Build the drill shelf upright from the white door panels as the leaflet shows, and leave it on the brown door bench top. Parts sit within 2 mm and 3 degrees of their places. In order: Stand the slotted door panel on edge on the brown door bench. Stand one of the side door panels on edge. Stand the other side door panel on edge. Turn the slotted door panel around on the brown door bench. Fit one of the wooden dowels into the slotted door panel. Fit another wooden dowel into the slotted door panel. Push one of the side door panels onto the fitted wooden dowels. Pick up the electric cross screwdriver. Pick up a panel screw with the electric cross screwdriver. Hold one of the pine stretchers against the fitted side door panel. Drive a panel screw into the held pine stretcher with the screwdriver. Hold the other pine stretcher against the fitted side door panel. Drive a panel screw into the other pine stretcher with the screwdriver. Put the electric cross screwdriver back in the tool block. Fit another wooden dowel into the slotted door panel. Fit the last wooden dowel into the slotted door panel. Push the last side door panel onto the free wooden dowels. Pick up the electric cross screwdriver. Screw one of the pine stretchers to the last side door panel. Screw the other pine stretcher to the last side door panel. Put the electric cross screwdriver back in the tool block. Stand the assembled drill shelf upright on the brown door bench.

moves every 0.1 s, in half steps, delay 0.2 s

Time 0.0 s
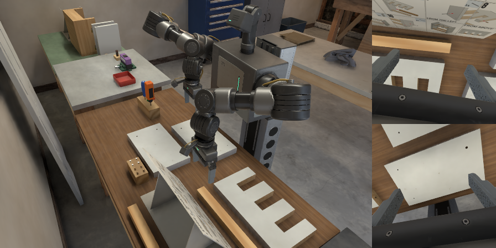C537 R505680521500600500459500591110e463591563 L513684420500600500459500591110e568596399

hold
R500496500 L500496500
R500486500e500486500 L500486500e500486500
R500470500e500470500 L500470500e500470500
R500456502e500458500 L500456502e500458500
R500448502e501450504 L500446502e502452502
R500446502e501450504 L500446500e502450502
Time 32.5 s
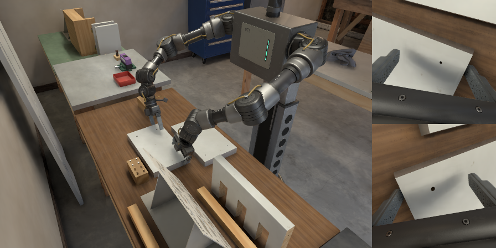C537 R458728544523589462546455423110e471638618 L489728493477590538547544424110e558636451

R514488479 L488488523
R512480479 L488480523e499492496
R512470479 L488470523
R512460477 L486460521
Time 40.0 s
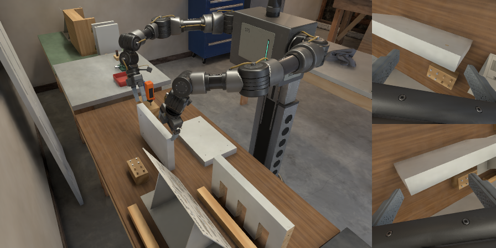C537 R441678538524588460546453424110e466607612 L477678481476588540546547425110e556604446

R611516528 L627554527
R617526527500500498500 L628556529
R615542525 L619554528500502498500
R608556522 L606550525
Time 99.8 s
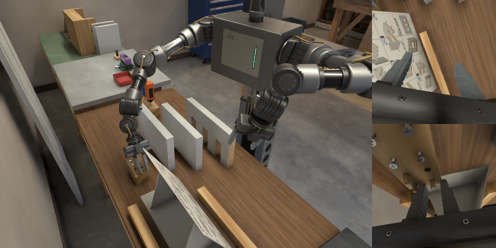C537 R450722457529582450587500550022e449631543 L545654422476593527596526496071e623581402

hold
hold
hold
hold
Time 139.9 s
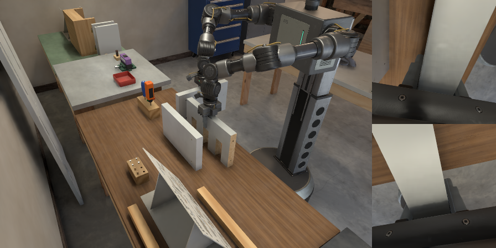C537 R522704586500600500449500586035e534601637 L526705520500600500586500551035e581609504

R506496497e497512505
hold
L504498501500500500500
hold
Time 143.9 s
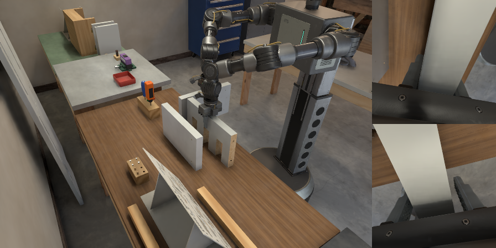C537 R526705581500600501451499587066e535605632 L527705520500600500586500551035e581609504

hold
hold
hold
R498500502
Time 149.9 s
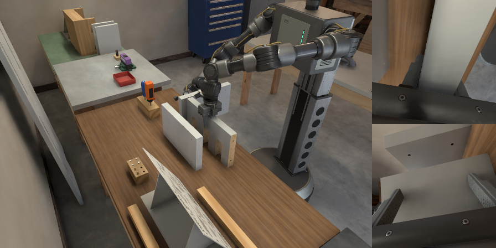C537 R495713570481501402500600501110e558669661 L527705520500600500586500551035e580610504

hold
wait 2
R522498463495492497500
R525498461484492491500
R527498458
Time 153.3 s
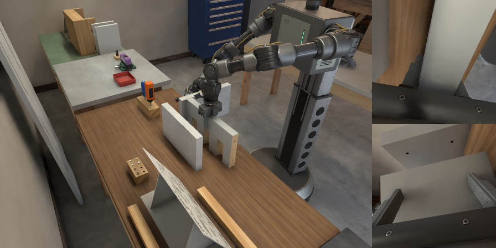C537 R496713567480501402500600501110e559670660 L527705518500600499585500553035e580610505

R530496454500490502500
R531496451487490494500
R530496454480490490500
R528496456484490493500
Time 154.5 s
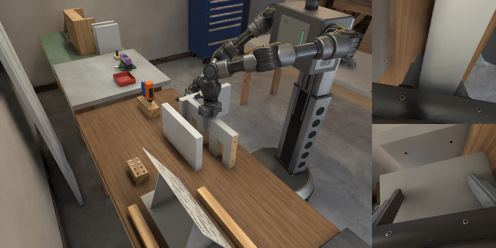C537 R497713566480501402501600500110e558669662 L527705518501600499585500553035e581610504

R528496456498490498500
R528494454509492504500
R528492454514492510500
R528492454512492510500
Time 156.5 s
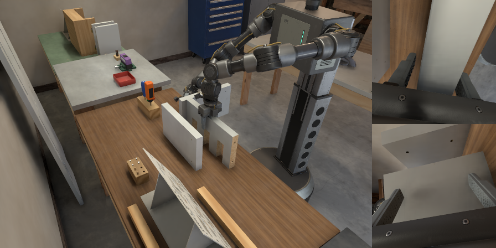C537 R496713570483500401500600500110e558669660 L527705518500600500586500552066e581609504

R487498519 L502498498500500500500
R494500511 L502486500
R497500505 L500468500
L500446500502500502500
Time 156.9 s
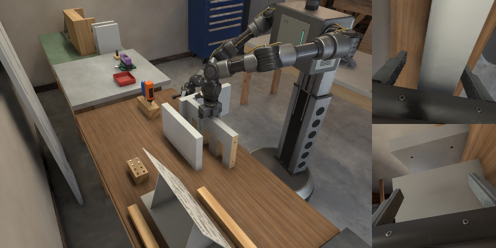C537 R492713575484500401501600500110e557668661 L527705518500600500586500551088e581609503

L500428502507500503500
L500416502512500508500e522440453
L499412504518500511500
L497412507527500515500
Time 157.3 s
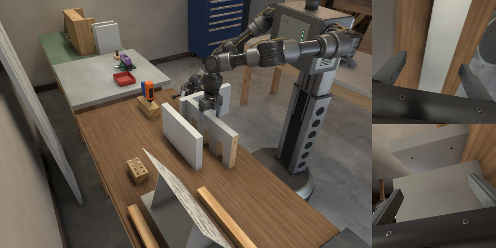C537 R492713576484500401500600500110e557668660 L527693518498600502586501551088e582603499

L496416509532500518500
L495426507530500519500
L497436505528500517500
L497452505521500512500
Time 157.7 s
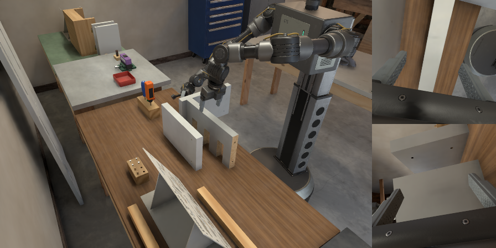C537 R492713575484500401500600500110e557668660 L526676520487597520586501552088e589593485

L499466504516500507500
L499482504
L500494502502500502500
hold
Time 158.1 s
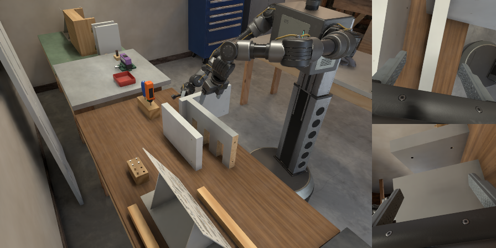C537 R492713575484500401500600500110e557668660 L526667520480592533586500552088e596592475

hold
hold
hold
L500502500
L498504500
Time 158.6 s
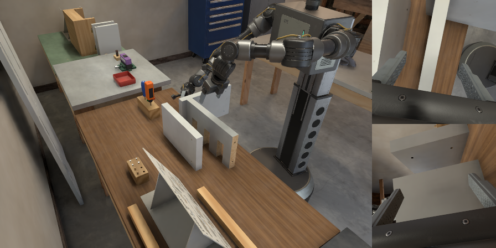C537 R492713575484500401500600500110e557668660 L526667520479592533586501552088e597592475

L496504501
hold
L500500500
hold
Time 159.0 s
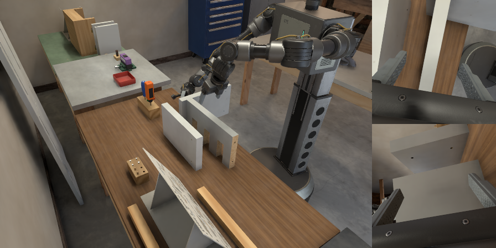C537 R492713575484500401500600500110e557668660 L525668520479592533586501552088e597592475

hold
R505492503501496506500 L513496493500506502500
R510486510503490514500 L528492487499514504500
R518474519502482524500 L550486474495526507500e539480460
R527466525504474534500 L569482467494536509500e553474449
R533458533506470542500 L589478457492544512500e572470438
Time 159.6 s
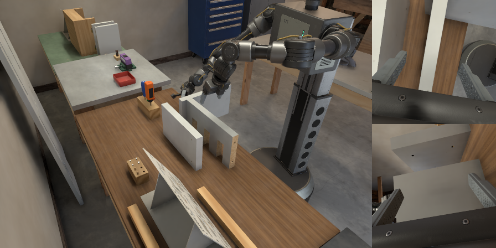C537 R493711576487500401496600501110e556667662 L527667519480592533588502548088e599592472

R535454536507466548500 L601476450492550514500
R538454538509464547500 L606474447490554514500
R536454538509462549487 L608474447490554514500
R536454540507462550500 L610474447490556514500
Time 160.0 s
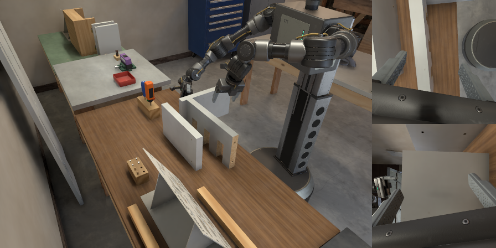C537 R499704582505504400469595502110e551659671 L544663511482592534597512521088e612586461

R534456542507462548474 L606476447492554514500
R534456542507462548500 L595478454492548514500
R533454543509462549483 L584480458494542511500
R534456540509462549500 L561484468495532507500e558488483
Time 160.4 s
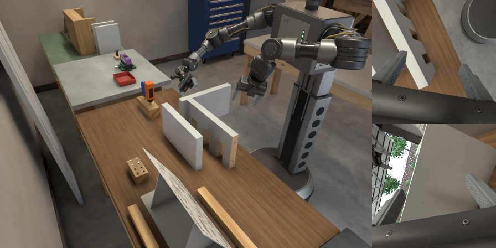C537 R506695590527515405440580496095e544644679 L565658500485592535596523483088e631583449

R533456543507462550500 L541490478496522503500
R531458543507462550500 L521496490
R527458544509464549500 L507500497498504500500
R527458544509464549500
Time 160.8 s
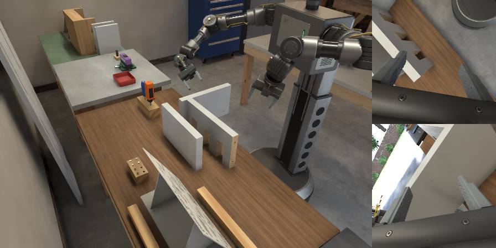C537 R513686598542532415419556482078e539624684 L578655493487593535588528460088e644581445

R527458544509464549500e502390512 L500498500500500500500
R527456544509462549500e509402515
R527456544509462549500e515412515
R527456544509462549500e520418519
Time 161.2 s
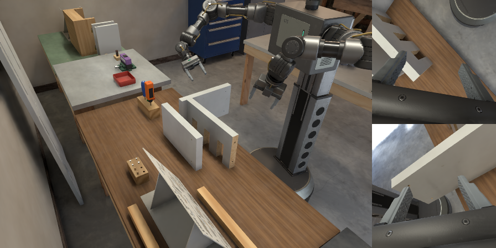C537 R518679605546550427412532466078e538601687 L579655493487593535587528459088e645581444

R525456544509462549500e525426524
R522456543509462549500e526440530
R522456543509462549500e527456534
R522454543509462549500e530466541
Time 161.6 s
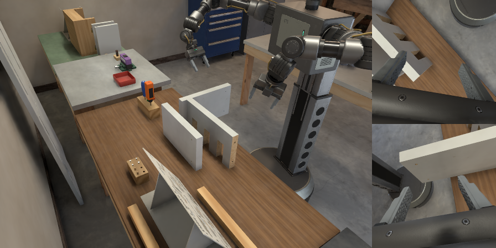C537 R524669615541571443418502443078e542585692 L579654493487593535587527459088e645581444

R520456543509462549500e531476545
R518458539509466545500e528486541
R515462534507470539500e525486534
R511472524506478529500e521486523
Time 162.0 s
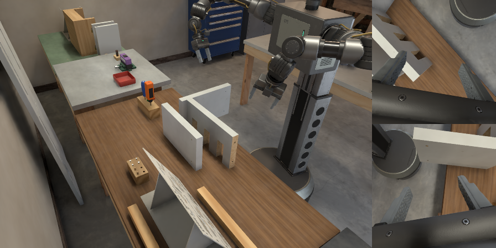C537 R528661623527586457438481423078e549578701 L579655493487593535587527459088e645581444

R507480515504484522500
R503490507
hold
R498500500502500500500
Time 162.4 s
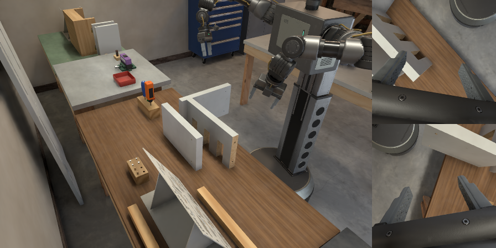C537 R531655629514592464457473414078e553575706 L579654493487593535587527459088e645581444

hold
R500500500
hold
hold
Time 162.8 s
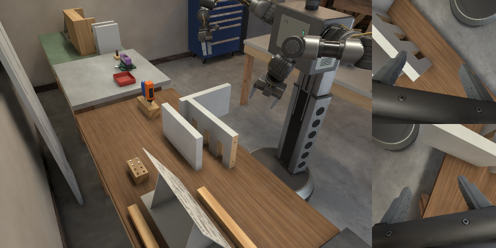C537 R531654629513593465458473413078e553575706 L579654493487593535587527459088e645581444

R502498500
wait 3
B503500502
B514500508
B528500518
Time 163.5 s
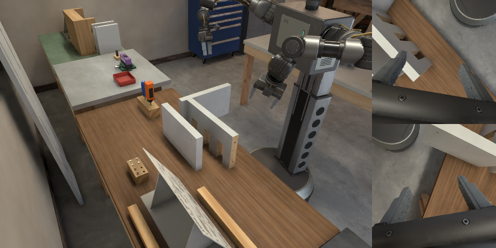C537 R531654629513593465458473413078e553575706 L579654493487593535587528459088e645581444

B541501527
R488506490 L488508492 B551502533
L495506493 B557502535
B558502534
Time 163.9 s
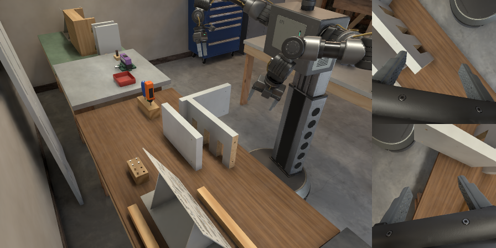C537 R520654620514593466463473411078e538575697 L575654486485593534589528463088e642581440

B554502532
B547501528
B536501521
B524500514
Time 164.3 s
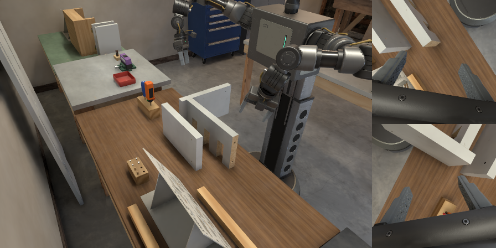C537 R495654593518593468472474408078e505575673 L563655466482593533592527473088e636581428

R505498505 L503496504 B510500506
L505496505
hold
hold
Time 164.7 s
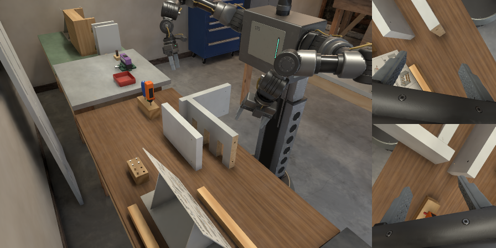C537 R484655581520593469476474406078e492575661 L558655457481593532593527477088e633581423

hold
hold
hold
hold
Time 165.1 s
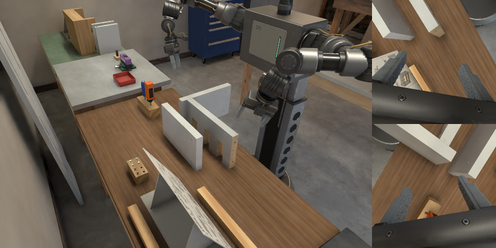C537 R486654582519593468476473407078e492575662 L560654458480593531593528477088e634581423

hold
R496500503500494502500
R490504502498484502500
R482506503499472506500
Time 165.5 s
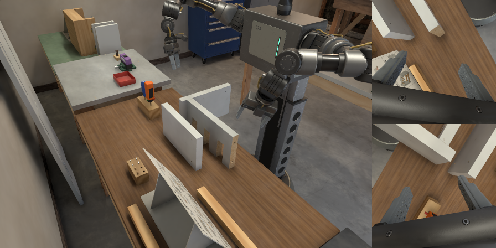C537 R486654582519593469476473407078e492575662 L559654458480593532593528477088e634581423

R475508509500460508500
R472508511498450511500e489504476
R468510512498446511500e489504472
R466510513498444513500e490500467
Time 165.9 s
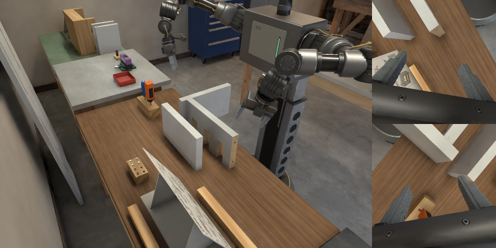C537 R482655583521594472495472404078e491574659 L559655458480593532593527477088e634581423

R464510513498442513500e489502465
R466510513498442513500e489502465
R464512513498442513500e493494463
R464510513498442513500
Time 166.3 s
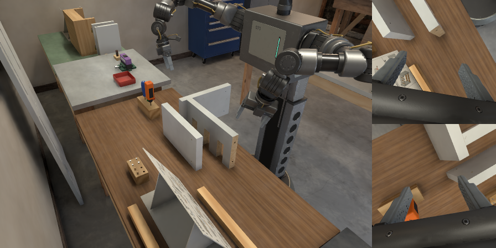C537 R475657586523595479534472410078e489575654 L559655458480593532593527477088e634581423

R464510513498442513500
R463508511498442513500e494498467
R463510511498442513500e492502469
R461510511498440513500e494500471
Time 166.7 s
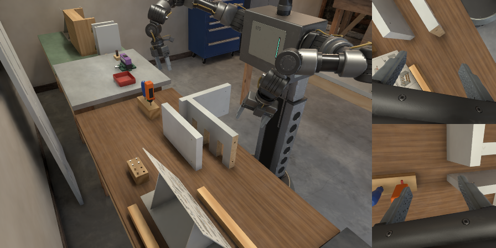C537 R468659588522597487569475432078e488573646 L559655458480593532593528477088e634581423

R462512513498440513500
R462512513498442513500e496504478
R461510511498442513500e497504482
R461510511498442513500e497502482
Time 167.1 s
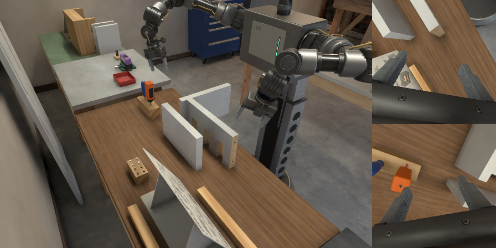C537 R461661591518598495592481465078e486573640 L559655458480593532593527477088e634581423

R461510511498440513500e497504486
R461510509498442513500e497508493
R461510509498442513500e497508496
R465508509498448513500e496512501
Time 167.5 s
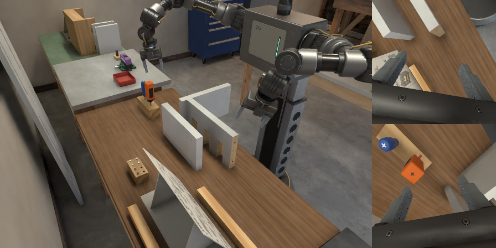C537 R453663593511599499599489505078e486574637 L559655458480593532593528477088e634581423

R469506508498454511500e497512505
R477504506500464508500
R485504505499476506500
R494502501500488502500
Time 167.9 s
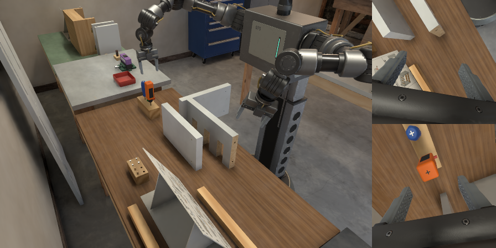C537 R446665595503600500591497541078e485576637 L559655458480593532593527477088e634581423

R498500500
R500500500500500500500
hold
hold
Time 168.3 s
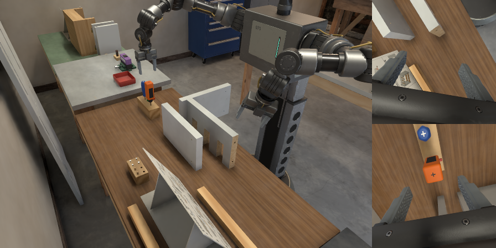C537 R444666595501600501586499551078e485576636 L559655458480593532593528477088e634581423

R500508500
R500520498
R502540498e491534506
R502556498498500500500e487550507
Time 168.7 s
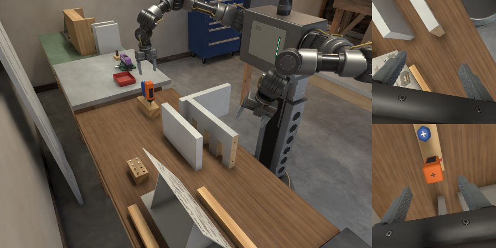C537 R444666596500600501586499551078e485576637 L559655458480593532593527477088e634581423

R500576500
R498588498
R500590498500500502500e489562494
R502582498e491560496
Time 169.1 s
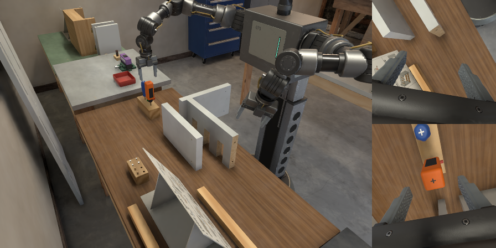C537 R444677595500600500586500551078e483585637 L559655458480593532593527477088e634581423

R502568500e494552499
R500552502e497536494
R500532500
R500518500
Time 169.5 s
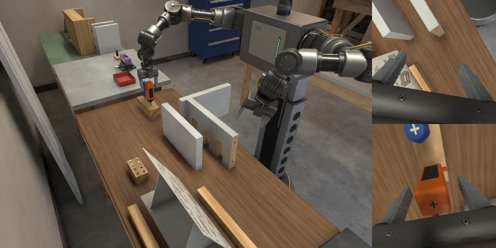C537 R444694595500600500586500551078e481596636 L559655458480593532593528477088e634581423

hold
R500502500
hold
hold
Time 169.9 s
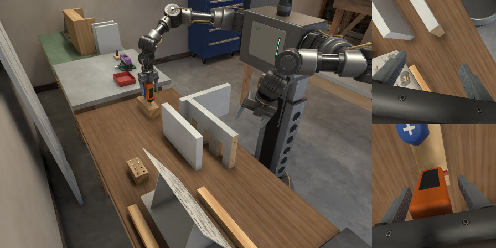C537 R444698595500600500586500551078e481599635 L559655458480593532593528477088e634582423

hold
hold
R500500498
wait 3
R500498500500500500460
R500498500500500500460
R500500500500500500460
